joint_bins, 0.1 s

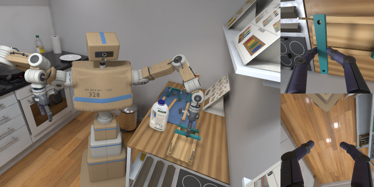R joints 153 46 -118 125 -84 43 124, 294 -312 257, 1 0 -100, 80 61 0, 62, tips 0 -40 146, 0 39 147. L joints -32 133 12 87 -46 37 89, 429 493 156, 16 -11 -98, -81 55 -19, 15, tips 0 4 147, 0 -27 153. Torso joints 460. Base. Camera 1079 -7 837, -84 23 -50, 22 97 7

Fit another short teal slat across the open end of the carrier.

128 128 128 128 128 128 128 125 128 128 128 128 128 128 128 128 128 128 128 128 128 1 128 128 128 128 128 128 128 128 128 125
